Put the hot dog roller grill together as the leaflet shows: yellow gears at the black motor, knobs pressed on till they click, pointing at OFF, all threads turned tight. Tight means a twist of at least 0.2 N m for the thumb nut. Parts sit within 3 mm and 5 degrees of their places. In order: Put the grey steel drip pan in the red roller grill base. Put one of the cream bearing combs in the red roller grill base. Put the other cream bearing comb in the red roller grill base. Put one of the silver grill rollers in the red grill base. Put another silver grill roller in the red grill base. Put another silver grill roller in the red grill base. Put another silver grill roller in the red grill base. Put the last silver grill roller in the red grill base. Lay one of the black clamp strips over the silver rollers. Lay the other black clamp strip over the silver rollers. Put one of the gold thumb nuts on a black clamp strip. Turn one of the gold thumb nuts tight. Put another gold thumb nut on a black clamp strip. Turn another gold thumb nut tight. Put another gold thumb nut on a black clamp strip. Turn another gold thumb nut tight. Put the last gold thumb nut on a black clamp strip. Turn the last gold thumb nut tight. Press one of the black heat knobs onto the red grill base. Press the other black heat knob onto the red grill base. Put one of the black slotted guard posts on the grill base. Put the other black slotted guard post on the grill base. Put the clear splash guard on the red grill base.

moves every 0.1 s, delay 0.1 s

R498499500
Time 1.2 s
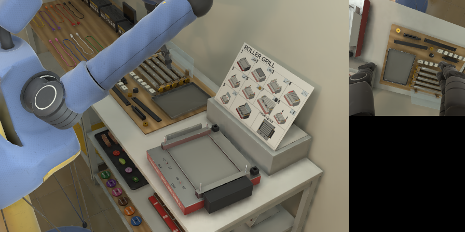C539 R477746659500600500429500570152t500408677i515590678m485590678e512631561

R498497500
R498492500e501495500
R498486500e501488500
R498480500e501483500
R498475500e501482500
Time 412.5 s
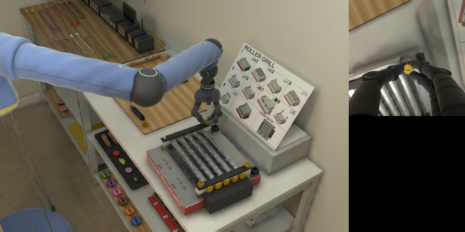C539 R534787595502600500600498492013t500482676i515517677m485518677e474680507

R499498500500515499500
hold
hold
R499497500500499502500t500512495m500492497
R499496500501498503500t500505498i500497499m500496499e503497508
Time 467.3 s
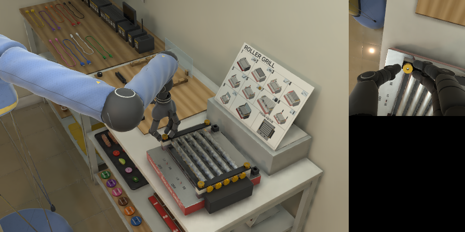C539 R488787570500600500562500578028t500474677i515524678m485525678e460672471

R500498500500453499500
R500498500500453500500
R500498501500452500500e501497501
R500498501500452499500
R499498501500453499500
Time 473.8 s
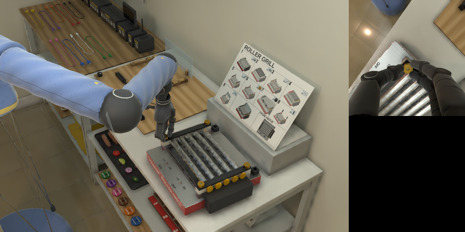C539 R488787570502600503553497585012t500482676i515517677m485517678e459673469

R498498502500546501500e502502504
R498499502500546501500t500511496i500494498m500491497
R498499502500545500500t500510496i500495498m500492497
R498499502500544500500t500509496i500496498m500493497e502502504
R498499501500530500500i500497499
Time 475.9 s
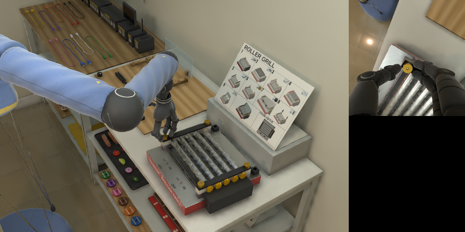C539 R488787570500600500542500591028t500474676i515525678m485525678e461672471

R500498500500452499500
R499498500500453499500e501498502
R499498500500453500500
R500498501500453500500
R500499501500453499500e501499502
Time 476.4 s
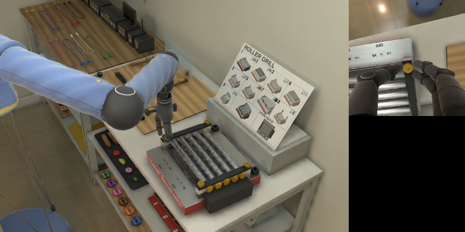C539 R488787570500600500455500590028t500474676i515525678m485525678e461671471

R499498501500452499500
R499498501500452499500
R499499501500453499500e501499502
R499499502500453500500
R499498502500453500500
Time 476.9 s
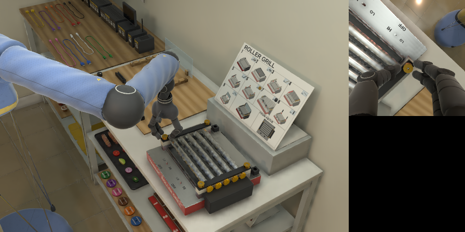C539 R489787571500600500402500521028t500474676i515525678m485525678e461670472

R498498501500452499500e501496501
R498498501500452499500
R498498502500453499500
R498498501500453500500
R497499501500453500500
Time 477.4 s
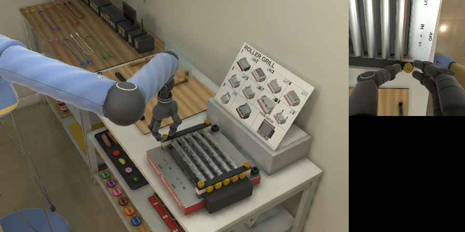C539 R489787571500600500423500437028t500474676i515525678m485525678e462669473

R497498501500452499500e501498502
R497498501500452499500
R498498501500453499500
R497500500500453500500
R497499500500453500500e500498500
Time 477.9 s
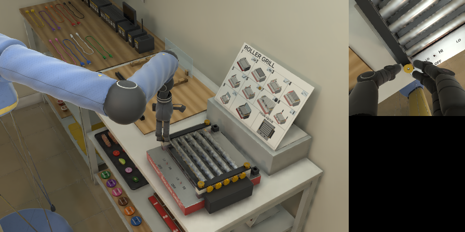C539 R488787572500600500501500400028t500474676i515525678m485525678e462668473

R497498499500452500500
R497498499500452499500
R497499500500453499500e501497501
R498499500500453500500
R498498500500465500500
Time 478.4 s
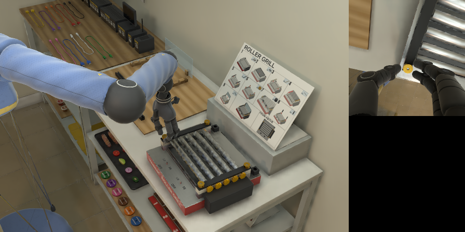C539 R488787571500600500579500439028t500474676i515525678m485525678e462666474

R498498500500484500500
R498498500
hold
Ri500499500m500498500
R498499500500501499500t500509500i500495500m500494500
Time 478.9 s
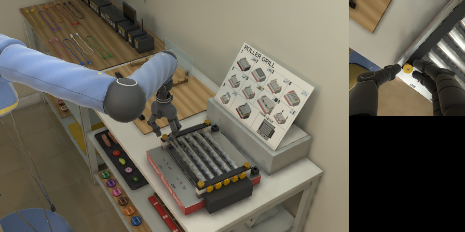C539 R487787571500600500591500459028t500474676i515525678m485525678e462666473

R498499501499501497500t500510500
Rt500505500i500495500m500494500
R498498501499500499500t500499500i500494500m500494500
R499498500499503499500i500494500m500499500
R499499500500507500500t500507498i500496499m500495498
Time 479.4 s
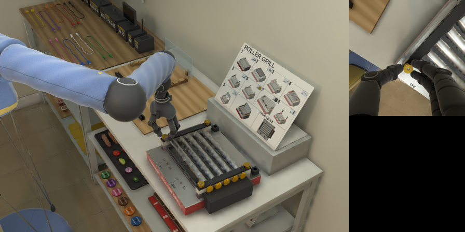C539 R487787571503600499590497457018t500479677i515518679m485520679e462666474

R499499501500518500500t500517494i500491496m500489495
R499498501500534500500t500518493i500491495m500488495
R499498502500544500500t500517493i500491496m500488496e502502504
R500498501500548500500t500517493i500490496m500488496
R500498501500549500500t500518492i500488495m500486495
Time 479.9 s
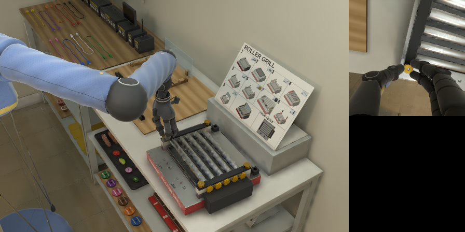C539 R488787572501600497547497412012t500483676i515517678m485518678e463667476

R500498500500549500500e501503502
R500498500500549500500t500517492m500487495
R500498500500549500500
R500498499500548500500e499502498
R499498499500548500500t500516494i500489496
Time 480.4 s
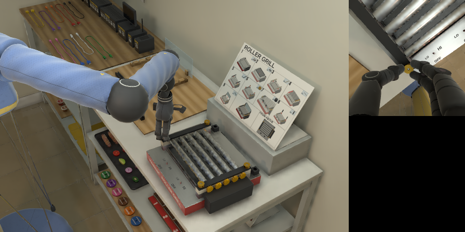C539 R488788572498600498459497409012t500482676i515519678m485515677e463668476

R501498498500550500500t500516493m500490496
R504498495499551499500t500519491i500482493m500494497
R506499492498551499500t500519491i500482493m500498499e498501496
R507499489498552499500t500518492i500482494m500499500e497498494
R506498487498552499500t500514494
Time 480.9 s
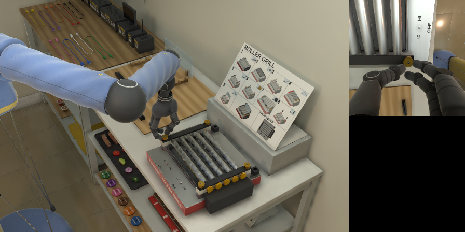C539 R488787574496600501403497477003t500489674i515523679m485505673e462669474

R501499489498551500500t500509496i500483494m500501501
R498500489498550500500i500482494
R495500490498549501500t500508497i500483494m500502501
R493501491498548501500e497502495
R492502492499547501500i500483495e498500497
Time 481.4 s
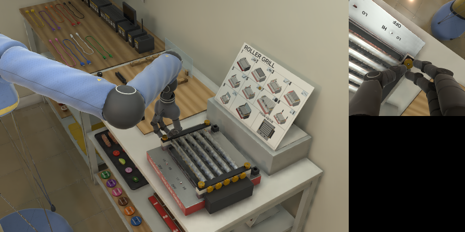C539 R491786572499600503424497565003t500489674i515523679m485506674e460670470

R491503494499547501500i500484495
R492505496499547502500t500504499i500487496m500501501
R492506497500547502500
R491506499500547502500t500504499i500490497m500502501
R490506500500547502500t500503500i500491497e500502500
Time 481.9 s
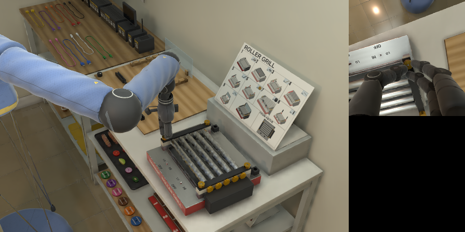C539 R490786569501600503502497600000t500490673i515518678m485508675e459672468

R490506502500547502500
R492506503501546501500
R494507503501533501500t500502500i500494498m500501501
Rt500501500m500501500
Rt500500501i500495498m500501501
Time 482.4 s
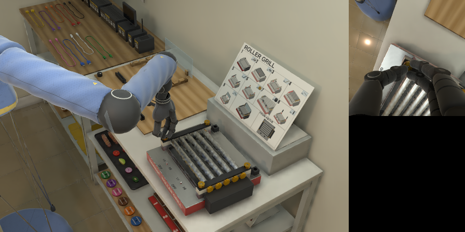C539 R488786569502600502561497579000t500491673i515516678m485509675e459672469

R496506504501501500500
Rt500502500i500494498
Rm500501500
Rt500502500
R496504504500500501500t500499501i500497499m500503501
R497500504498499502500t500492503i500502500m500509502
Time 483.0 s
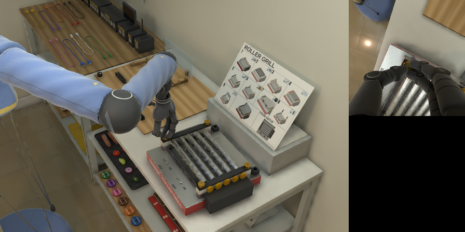C539 R488786569502600502562497578000t500491673i515516677m485509675e460672469

R497498504499495502500t500485504i500508501m500514503
R496498504500490501500t500483504i500509501m500516503
R496499500500477500500t500484503m500512502
R498499499500463499500m500505501
R499499499500455499500t500498500e500498500
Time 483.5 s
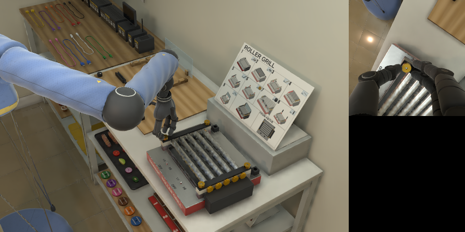C539 R488785570500600500540500592029t500473677i515524678m485524678e460672471

R500500500500453500500t500501500
R501501501500453500500t500502500
R500503501500453500500e501500502
R499503501500457500500
R499501501500474500500
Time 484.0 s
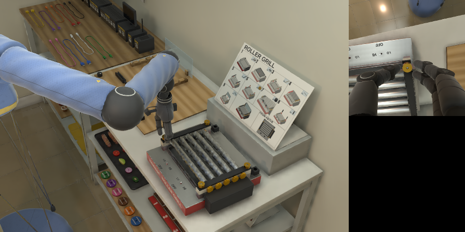C539 R489787570500600500455500589029t500473677i515525678m485525678e461671472

hold
R498498500
hold
hold
Rt500501500i500499500m500498500
